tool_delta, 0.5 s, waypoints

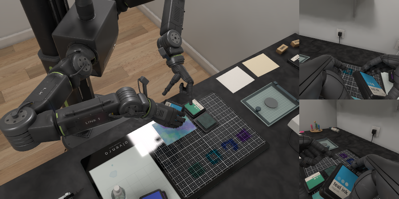R 75 713 506, 25 81 53, 90 0 -43, 70, tips 13 -1 105, 18 81 105, 4 81 105, -10 81 102, -23 78 90. L 100 696 556, -32 67 -67, -91 0 42, 61, tips 13 11 103, 13 -89 104, 5 -37 63, -8 -34 56, -18 -33 50. Camera 863, 0 79 62, 100 0 0

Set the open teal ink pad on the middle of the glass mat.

R500500500500500500485t500529499i499484501m500491500r500495500l500500500 L506501527499500499499t500500500i500500500m500501500r500500500l500500500
